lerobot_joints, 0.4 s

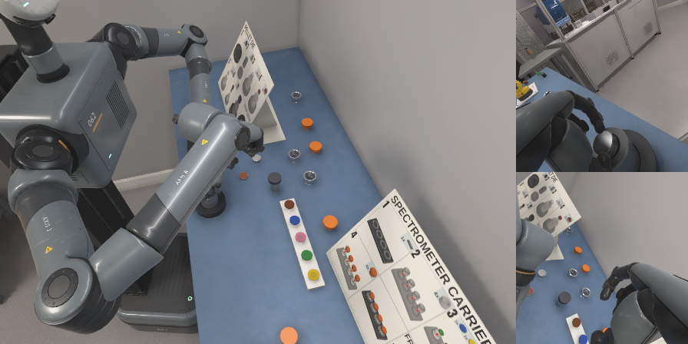R joints 65 72 -50 119 -92 62 -170, 453 -50 1124, 1 -1 -100, 62 78 0, 25, tips 17 18 108, 27 75 109, 6 44 75, -13 40 67. L joints 36 60 -69 133 76 -47 -23, 314 13 877, -16 -7 -98, 7 99 -8, 14, tips 17 -25 108, 26 -66 109, 6 -45 63, -14 -43 56. Torso joints 711. Camera 562 -609 1768, -9 62 -78, 100 7 -6
{"right_j1.pos": 64.6, "right_j2.pos": 72.2, "right_j3.pos": -49.7, "right_j4.pos": 119.3, "right_j5.pos": -91.7, "right_j6.pos": 62.1, "right_j7.pos": -169.5, "right_grip.pos": 27, "right_thumb_x.pos": 17.1, "right_thumb_y.pos": 17.6, "right_thumb_z.pos": 107.8, "right_index_x.pos": 26.5, "right_index_y.pos": 75.1, "right_index_z.pos": 109.4, "right_middle_x.pos": 5.6, "right_middle_y.pos": 44.0, "right_middle_z.pos": 75.0, "right_ring_x.pos": -13.1, "right_ring_y.pos": 40.2, "right_ring_z.pos": 67.2, "left_j1.pos": 36.5, "left_j2.pos": 59.6, "left_j3.pos": -69.5, "left_j4.pos": 132.7, "left_j5.pos": 76.3, "left_j6.pos": -46.6, "left_j7.pos": -22.8, "left_grip.pos": 15, "left_thumb_x.pos": 16.5, "left_thumb_y.pos": -24.8, "left_thumb_z.pos": 108.0, "left_index_x.pos": 25.7, "left_index_y.pos": -66.1, "left_index_z.pos": 109.2, "left_middle_x.pos": 5.6, "left_middle_y.pos": -45.0, "left_middle_z.pos": 63.2, "left_ring_x.pos": -13.6, "left_ring_y.pos": -42.9, "left_ring_z.pos": 56.2, "t1.pos": 710.8}

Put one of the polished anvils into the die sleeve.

{"right_j1.pos": 64.6, "right_j2.pos": 72.1, "right_j3.pos": -49.7, "right_j4.pos": 119.2, "right_j5.pos": -91.7, "right_j6.pos": 62.1, "right_j7.pos": -169.5, "right_grip.pos": 27, "right_thumb_x.pos": 17.4, "right_thumb_y.pos": 18.2, "right_thumb_z.pos": 107.9, "right_index_x.pos": 26.6, "right_index_y.pos": 74.9, "right_index_z.pos": 109.3, "right_middle_x.pos": 5.6, "right_middle_y.pos": 44.0, "right_middle_z.pos": 74.9, "right_ring_x.pos": -12.9, "right_ring_y.pos": 40.2, "right_ring_z.pos": 67.0, "left_j1.pos": 33.7, "left_j2.pos": 60.9, "left_j3.pos": -70.6, "left_j4.pos": 135.6, "left_j5.pos": 66.1, "left_j6.pos": -43.9, "left_j7.pos": -21.1, "left_grip.pos": 0, "left_thumb_x.pos": 19.4, "left_thumb_y.pos": -39.6, "left_thumb_z.pos": 102.1, "left_index_x.pos": 24.7, "left_index_y.pos": -51.6, "left_index_z.pos": 102.1, "left_middle_x.pos": 5.6, "left_middle_y.pos": -45.0, "left_middle_z.pos": 63.1, "left_ring_x.pos": -13.5, "left_ring_y.pos": -42.9, "left_ring_z.pos": 56.1, "t1.pos": 710.8}
